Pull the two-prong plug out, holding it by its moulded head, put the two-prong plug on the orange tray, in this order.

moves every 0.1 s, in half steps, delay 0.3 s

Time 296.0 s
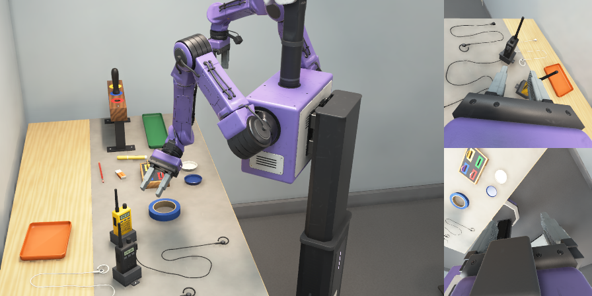C527 R497690786500600500544500590094e547610723 L446741643457556430410482541044e478630655

L518556448478530494500e458586513
L515542462483522497500e468568507
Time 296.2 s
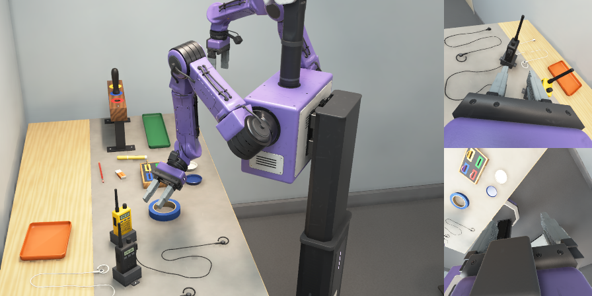C527 R497690785500600500544500590094e547609723 L447747636450551430415488552041e474637658

L509524477489514498500e480544502
hold
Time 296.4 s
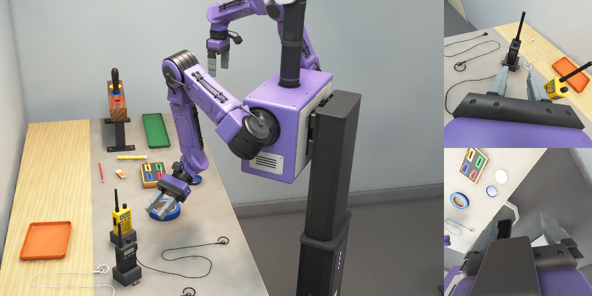C527 R497690785500600500544500590094e547610723 L449753631444546432421494561041e469645659

hold
hold
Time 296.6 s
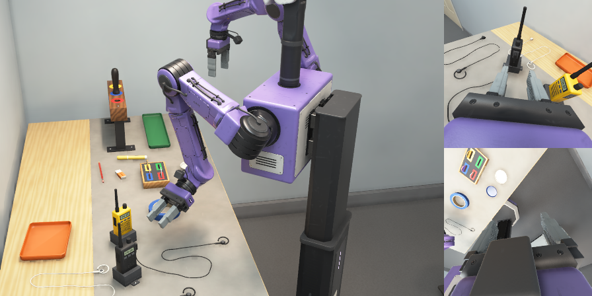C527 R497690785500600500544500590094e547609723 L450757627439543433426499567041e466651660

L500500500
hold
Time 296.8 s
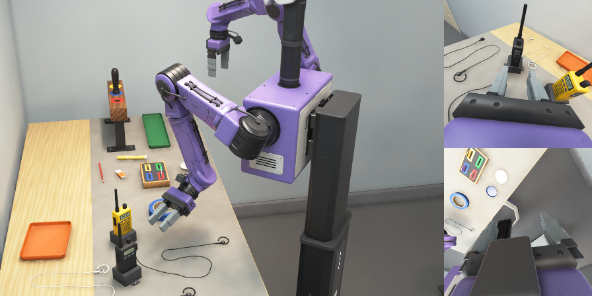C527 R497690785500600500544500590094e547609723 L451758626437542434428500569041e465654660

L494504494500498500497
L488508484
L477514468
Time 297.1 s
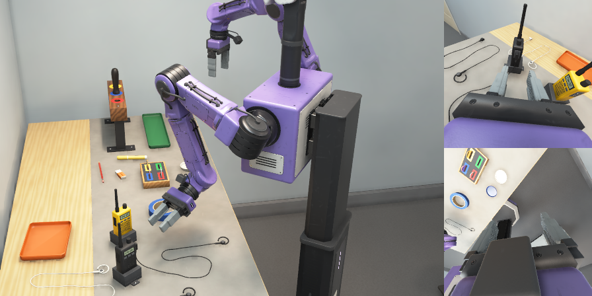C527 R497690785500600500544500590094e547609723 L451758626437542434428500569041e465654660

L468520456502498501500
L462524450503498499497
